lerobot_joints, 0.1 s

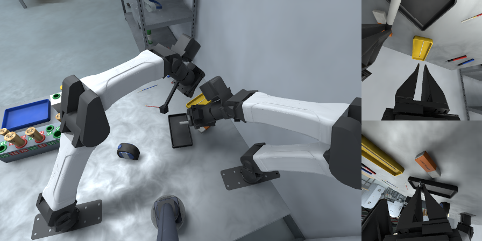R joints 28 -30 151 23 76 -61, 288 -176 46, 39 48 -79, -91 6 -42, 9. L joints 55 43 54 47 86 -6, 378 -161 101, 28 -52 -81, 88 47 1, 13. Camera -90 -16 634, 55 -13 -82, -23 -97 0
{"right_j1.pos": 27.8, "right_j2.pos": -29.6, "right_j3.pos": 150.5, "right_j4.pos": 23.1, "right_j5.pos": 76.2, "right_j6.pos": -60.8, "right_grip.pos": 12, "left_j1.pos": 54.8, "left_j2.pos": 43.4, "left_j3.pos": 54.1, "left_j4.pos": 46.6, "left_j5.pos": 86.3, "left_j6.pos": -6.0, "left_grip.pos": 17}

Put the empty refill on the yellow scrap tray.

{"right_j1.pos": 29.2, "right_j2.pos": -29.7, "right_j3.pos": 149.3, "right_j4.pos": 24.7, "right_j5.pos": 77.6, "right_j6.pos": -56.3, "right_grip.pos": 9, "left_j1.pos": 52.5, "left_j2.pos": 35.0, "left_j3.pos": 61.5, "left_j4.pos": 46.7, "left_j5.pos": 86.1, "left_j6.pos": -6.3, "left_grip.pos": 17}
